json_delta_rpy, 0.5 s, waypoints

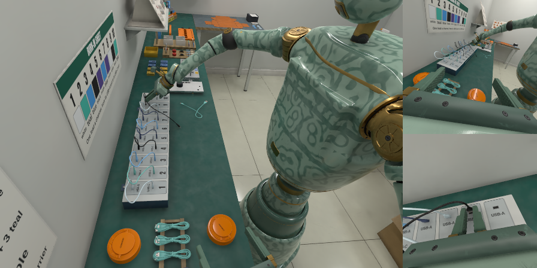R 611 -482 87, 72 -3 -70, -5 -100 0, 14. L 408 312 227, 22 -95 -21, -97 -23 -1, 110. Base. Camera 532 495 717, -17 -73 -66, -99 15 9

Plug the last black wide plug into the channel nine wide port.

{"right": {"position": {"x": 0.3, "y": -0.1, "z": 0.5}, "grip": 0.00}, "left": {"position": {"x": -0.2, "y": 0.1, "z": 0.1}}}
